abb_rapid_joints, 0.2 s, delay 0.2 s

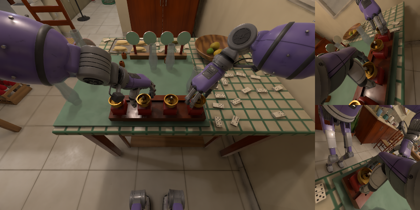R joints 113 52 -91 95 122 -77 -84, 450 -163 119, 0 1 -100, -51 86 1, 65, tips 15 7 124, 24 87 125, 6 87 126, -10 40 66. L joints 140 43 -126 125 60 -34 48, 451 57 118, -1 1 -100, -65 76 1, 65, tips 15 -7 124, 24 -87 126, 7 -87 126, -10 -40 66. Torso joints 376. Base. Head 0 56. Camera 174 0 483, 57 0 -82, 0 -100 0
T_ROB_R: MoveAbsJ [113.0,52.1,-91.5,94.9,122.4,-77.0,-84.2], vmax, fine, tool0;
T_ROB_R: g_MoveTo 64.8;
T_ROB_R: Set_thumb [14.7,6.9,124.5];
T_ROB_R: Set_index [23.5,86.5,125.5];
T_ROB_R: Set_middle [6.4,86.9,125.7];
T_ROB_R: Set_ring [-9.8,40.1,66.2];
T_ROB_L: MoveAbsJ [139.6,43.2,-125.9,124.8,59.8,-34.5,47.8], vmax, fine, tool0;
T_ROB_L: g_MoveTo 65.1;
T_ROB_L: Set_thumb [14.7,-6.9,124.3];
T_ROB_L: Set_index [23.6,-87.1,125.7];
T_ROB_L: Set_middle [6.7,-86.9,125.8];
T_ROB_L: Set_ring [-9.9,-40.2,65.7];
Set_torso [375.7];
Set_base [0.0,0.0,0.0];
Set_head [-0.1,55.6];

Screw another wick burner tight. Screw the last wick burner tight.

T_ROB_R: MoveAbsJ [116.1,38.2,-95.6,84.8,120.0,-99.5,-118.1], vmax, fine, tool0;
T_ROB_R: g_MoveTo 64.4;
T_ROB_R: Set_thumb [14.7,7.1,124.5];
T_ROB_R: Set_index [23.5,86.3,125.5];
T_ROB_R: Set_middle [6.6,87.4,125.7];
T_ROB_R: Set_ring [-9.8,39.8,66.2];
T_ROB_L: MoveAbsJ [129.5,35.5,-114.1,130.7,45.1,-75.4,101.7], vmax, fine, tool0;
T_ROB_L: g_MoveTo 64.6;
T_ROB_L: Set_thumb [14.7,-6.4,124.4];
T_ROB_L: Set_index [23.6,-86.9,125.7];
T_ROB_L: Set_middle [6.7,-86.7,125.8];
T_ROB_L: Set_ring [-9.9,-40.4,65.0];
Set_torso [377.1];
Set_base [0.2,0.2,0.0];
Set_head [-0.1,55.5];
